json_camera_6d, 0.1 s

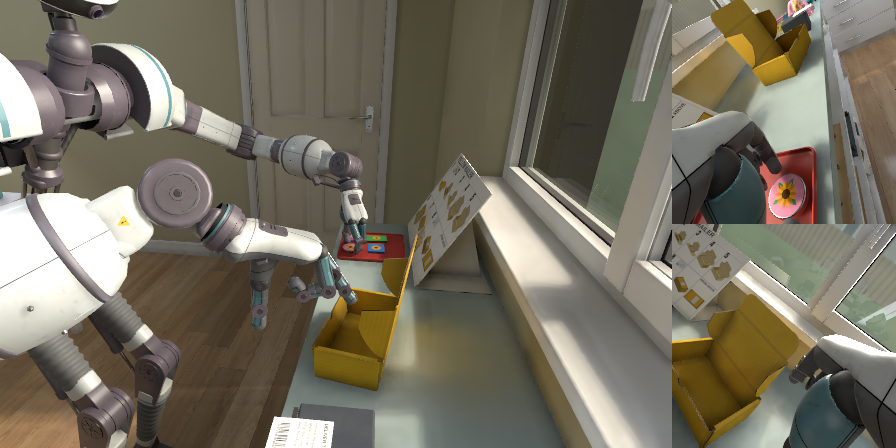R -47 126 604, 19 89 42, 97 -24 9, 85, tips 22 -14 152, 22 129 153, 9 54 93. L 49 68 1212, 1 94 35, -32 -33 89, 37, tips 23 -18 143, 22 -98 144, 9 -54 93. Base. Camera 1346, 1 -92 -39
{"right": {"position": [-0.047, 0.126, 0.604], "rotation": [-0.181, -0.385, 0.905, 0.966, -0.245, 0.089], "gripper": 0.085, "thumb": [0.022, -0.014, 0.152], "index": [0.022, 0.129, 0.153], "middle": [0.009, 0.054, 0.093]}, "left": {"position": [0.049, 0.068, 1.212], "rotation": [-0.948, 0.120, -0.296, -0.320, -0.332, 0.887], "gripper": 0.037, "thumb": [0.023, -0.018, 0.143], "index": [0.022, -0.098, 0.144], "middle": [0.009, -0.054, 0.093]}, "base": [0.000, 0.000, 0.000]}

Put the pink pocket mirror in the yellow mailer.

{"right": {"position": [-0.046, 0.126, 0.604], "rotation": [-0.181, -0.385, 0.905, 0.966, -0.244, 0.089], "gripper": 0.085, "thumb": [0.021, -0.013, 0.152], "index": [0.022, 0.129, 0.153], "middle": [0.009, 0.054, 0.093]}, "left": {"position": [0.048, 0.073, 1.213], "rotation": [-0.948, 0.116, -0.297, -0.319, -0.325, 0.891], "gripper": 0.029, "thumb": [0.024, -0.026, 0.142], "index": [0.023, -0.091, 0.143], "middle": [0.009, -0.054, 0.089]}, "base": [0.000, 0.000, 0.000]}
